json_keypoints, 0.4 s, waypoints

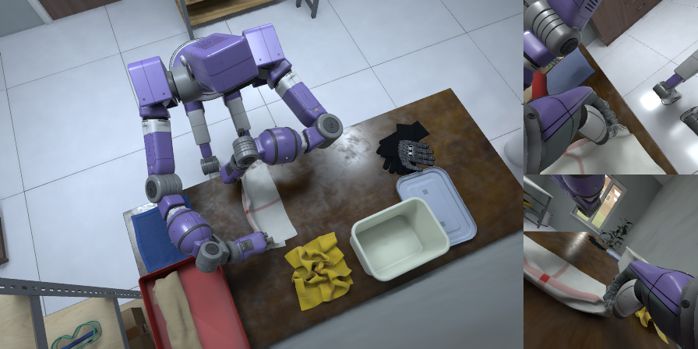R 637 -7 54, 0 36 -93, 0 93 36, 0, tips 16 44 121, 23 53 124, 6 55 124, -10 43 56. L 384 -7 54, 0 35 -94, -1 94 35, 0, tips 16 -42 122, 23 -55 125, 6 -54 124, -10 -43 56. Base. Camera 817 -68 1200, -33 11 -94, 33 95 0
{"right": {"points": [636.2, -49.6, 166.1, 636.5, -16.4, 50.3, 636.6, 2.3, 57.4], "thumb": [16.0, 43.8, 121.4], "index": [23.1, 53.5, 123.7], "middle": [5.6, 55.1, 123.7], "ring": [-10.1, 42.9, 55.8]}, "left": {"points": [384.0, -49.4, 166.6, 384.2, 2.0, 57.8, 384.3, -16.7, 50.8], "thumb": [15.6, -42.2, 122.2], "index": [23.2, -55.2, 124.8], "middle": [5.8, -54.2, 123.7], "ring": [-10.2, -43.0, 55.7]}, "base": [0.0, 0.0, 0.000]}

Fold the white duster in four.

{"right": {"points": [636.5, -84.1, 142.8, 636.0, -44.4, 29.1, 636.1, -26.1, 37.3], "thumb": [15.9, 48.8, 120.0], "index": [22.7, 51.6, 123.0], "middle": [5.5, 51.6, 122.1], "ring": [-10.1, 43.0, 56.4]}, "left": {"points": [383.7, -84.5, 142.3, 383.8, -26.7, 36.6, 383.9, -45.0, 28.5], "thumb": [16.8, -49.2, 119.8], "index": [22.3, -50.6, 123.3], "middle": [5.6, -50.4, 121.7], "ring": [-10.2, -43.0, 55.6]}, "base": [-0.2, 0.0, 0.000]}
